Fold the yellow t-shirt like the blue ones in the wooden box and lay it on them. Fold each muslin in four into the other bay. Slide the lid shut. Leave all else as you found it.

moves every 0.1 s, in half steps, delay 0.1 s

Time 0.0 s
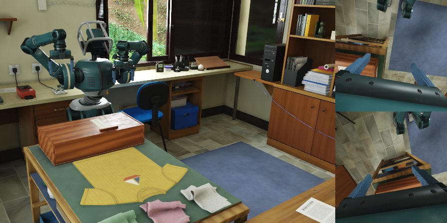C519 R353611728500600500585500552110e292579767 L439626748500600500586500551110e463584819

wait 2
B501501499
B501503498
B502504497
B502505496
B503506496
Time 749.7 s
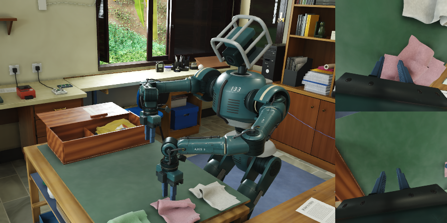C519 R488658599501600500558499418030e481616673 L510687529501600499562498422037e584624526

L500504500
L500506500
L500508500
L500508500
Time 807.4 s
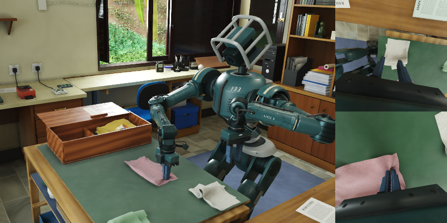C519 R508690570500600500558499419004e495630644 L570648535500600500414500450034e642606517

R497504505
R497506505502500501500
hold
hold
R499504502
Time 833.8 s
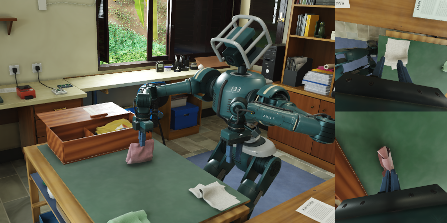C519 R478663602498600504558504418003e481620674 L570648535500600500414500450034e642606517

R482456518504500502500e495462511
R480454517503496504500e495454511
R479454514503492504500e495450513
R476454512504488502500e499450511
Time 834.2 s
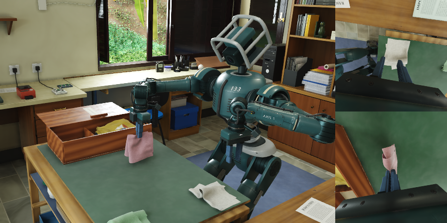C519 R474654606496600505559507420003e480611677 L570648535500600500414500450034e642606517

R474454512504486502500e500458504
R476456508504484502500e502462501
R477462506503482504500e503460499
R482470504503484504500e504468502
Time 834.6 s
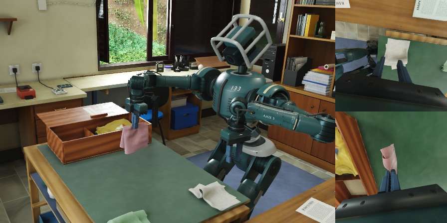C519 R469644608494600507568509427003e481602677 L570648535500600500414500450034e642606517

R487478503502488501500
R493488501
R498496499
hold
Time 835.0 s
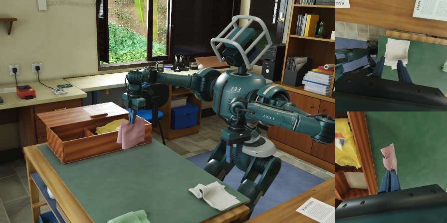C519 R467640608493599507573510432003e481600677 L570648535500600500414500450034e642606517

hold
hold
hold
hold
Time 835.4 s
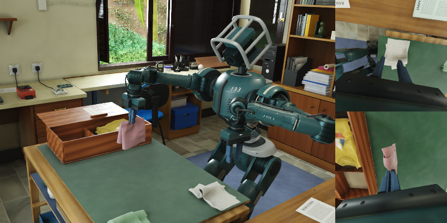C519 R467640608493599507573510432003e481600677 L570648535500600500414500450034e642606517

hold
R492492503501494503500
R484484505504488506500
R476476508505482507500e504476502
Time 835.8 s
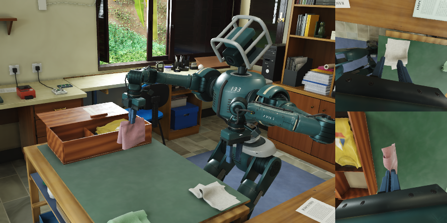C519 R466640608492599508574511434003e481599677 L570648535500600500414500450034e642606517

R469470509507476508500e506464501
R459464511508472511500e507464504
R455464513509470513500e505474503
R452466516508468515500
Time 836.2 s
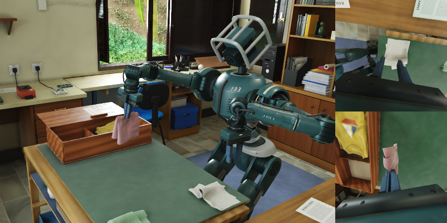C519 R458633611483598510584520450003e482592677 L570648535500600500414500450034e642606517

R449472517506468514500
R445478515506468514500
R445484515505468516500
R444492517503468517500
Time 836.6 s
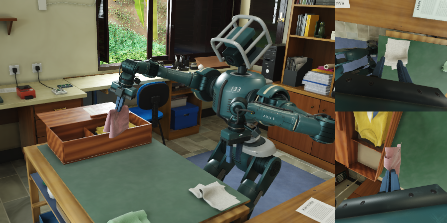C519 R447627614470595509591531473003e482590681 L570648535500600500414500450034e642606517

R442496518503468517500
R436500519503468517500
R435500519503468517500
R434500520503468517500
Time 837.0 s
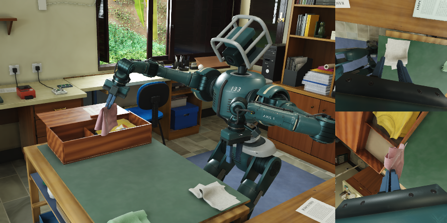C519 R434627618458591502590542495003e482592687 L570648535500600500414500450034e642606517

R433500522500466518500
R430502523498466517500
R428502522498468517500
R430502519496470516500
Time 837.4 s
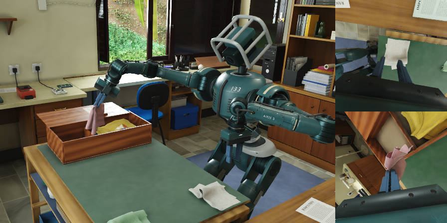C519 R421627622449586491584552515003e482594693 L570648535500600500414500450034e642606517

R430502519496470516500
R430504519495472515500
R428512518495472515500
R427526515495472513500
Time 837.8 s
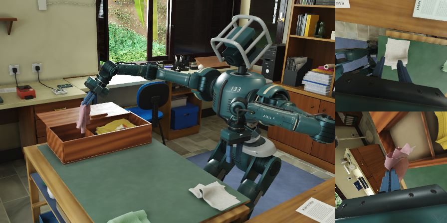C519 R406628626443579477573561530003e481599697 L570648535500600500414500450034e642606517

R426540514494474512500
R436552511495478511500
R452560507496486507500
R470562501498492504500
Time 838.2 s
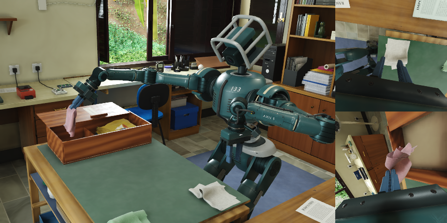C519 R391636629443573462561569540003e480605696 L570648535500600500414500450034e642606517

R483560498
R492552498
R496540498
R500522500
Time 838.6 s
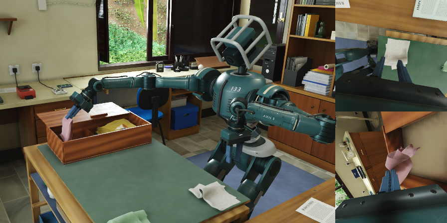C519 R386648629443572460558570542003e480612692 L570648535500600500414500450034e642606517

hold
R500500500
hold
hold
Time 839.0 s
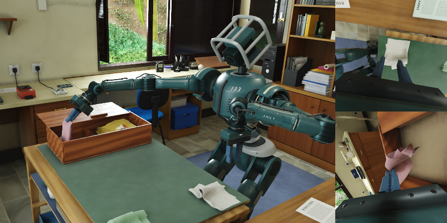C519 R386651629443572460558570542003e480613692 L570648535500600500414500450034e642606517

hold
hold
hold
hold
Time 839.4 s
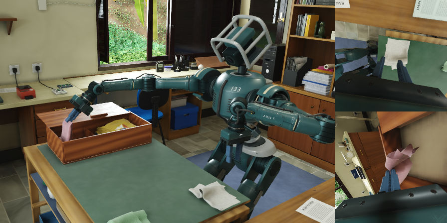C519 R386651629443572460558570542003e480613692 L570648535500600500414500450034e642606517

hold
R494500495499500502500
R487502491496500504500
R482506487495500506500
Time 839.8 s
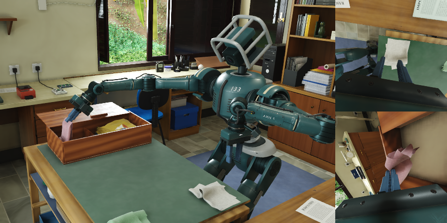C519 R385651629443571460558570542003e480613691 L570648535500600500414500450034e642606517

R479508487495502506500
R486514488
R493520496498500504500
R500526500
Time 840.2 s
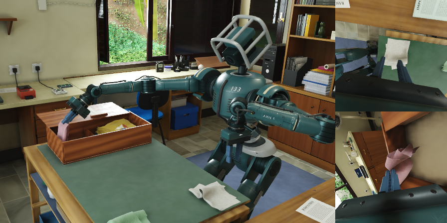C519 R382653626440568457556574539003e480615687 L570648535500600500414500450034e642606517

R503528504e502506510
R508526506501500498500
R514520512502500496500
R523518516504500493500
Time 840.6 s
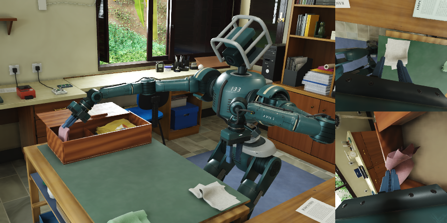C519 R383659627440567457555574539003e480617690 L570648535500600500414500450034e642606517

R527516518506500492500
R527516518506500492500
R525518517506500492500
R524520519507500490500
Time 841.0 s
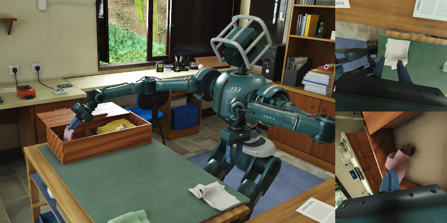C519 R388663631443572460559569541003e481617696 L570648535500600500414500450034e642606517

R523520516508500488500
R521520513506500488500
R517520511508500488500
R513516509507500490500
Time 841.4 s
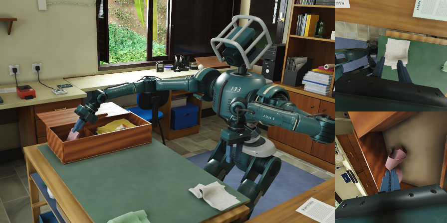C519 R393667634450579464565562545003e481617698 L570648535500600500414500450034e642606517

R510510507504500493500
R505504503502500496500
R502502501
hold
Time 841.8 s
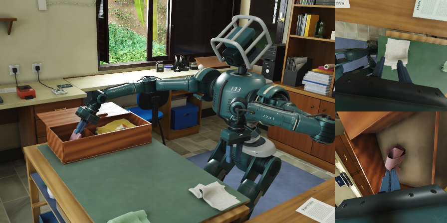C519 R395669635453582467567558547003e481617698 L570648535500600500414500450034e642606517

hold
hold
R504500502501500498500
R506502505504500496500
R508504506505500494500
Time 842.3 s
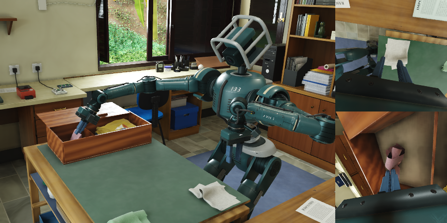C519 R395669635454582467568557547003e481617698 L570648535500600500414500450034e642606517

R510506507505498494500
R510506507505498494500
R509506509505500494500
R510506507506500492500
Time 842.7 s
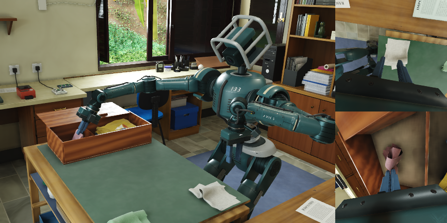C519 R397670637458586470570551550003e481617697 L570648535500600500414500450034e642606517

R510508507508500493500
R510508507508500493500
R508510506505500494500
R508508506505500494500
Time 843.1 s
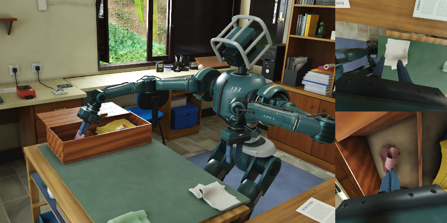C519 R400672639463590475573545553003e481616696 L570648535500600500414500450034e642606517

R510510507506500492500
R508510506506500492500
R508510506506500492500
R509510505508500493500
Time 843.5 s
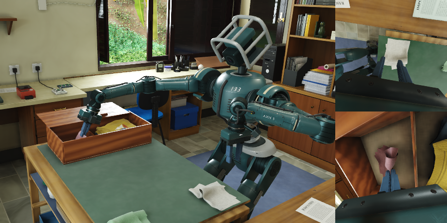C519 R402674640468593479575538554003e480616694 L570648535500600500414500450034e642606517

R506510505507502495500
R504510504505502494500
R507512504505500494500
R505512503505500494500
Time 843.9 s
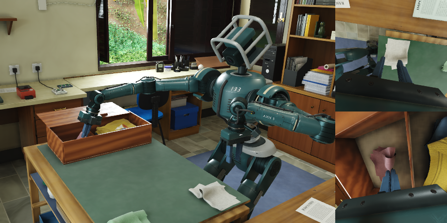C519 R403676641472595483577532555003e480617692 L570648535500600500414500450034e642606517

R504512504505500494500
R503512504505500494500
R502512501506500496500
R502512501506500496500
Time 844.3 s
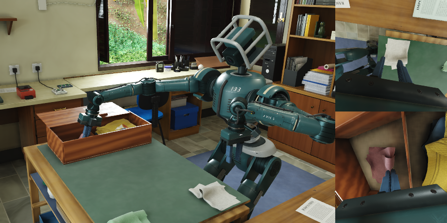C519 R404679642476596487578527557003e480617688 L570648535500600500414500450034e642606517

R502512501506500496500
R502510501504500496500
R500508500504500497500
hold
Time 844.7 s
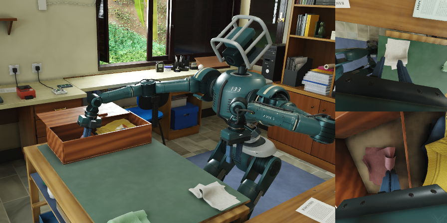C519 R404681642479597491579522558003e480618683 L570648535500600500414500450034e642606517

hold
hold
R500500500500500500515
hold
hold
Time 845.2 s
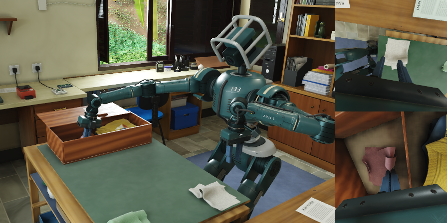C519 R404682642479597491579522558011e480618683 L570648535500600500414500450034e642606517

hold
hold
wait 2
R502490501498502499500
R504476504498502499503
